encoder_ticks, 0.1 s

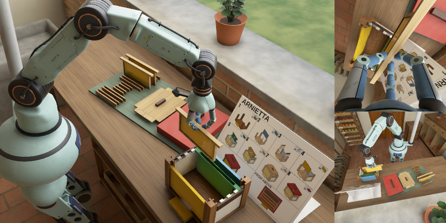R joints 30 35 79 3 63 -47, 502 -287 276, 0 1 -100, 96 27 0, 17, tips 0 -16 147, 14 10 147, -14 10 147. Torso joints 315. Base. Camera 81 -1082 1131, 27 70 -66, 93 -36 0
2389,2441,2942,2080,2766,1514,17,0,-16,147,14,10,147,-14,10,147,315,0,0,2048

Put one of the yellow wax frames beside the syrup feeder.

2432,2499,2842,2076,2803,1479,2,0,3,137,7,-3,141,-7,-3,141,315,0,0,2048
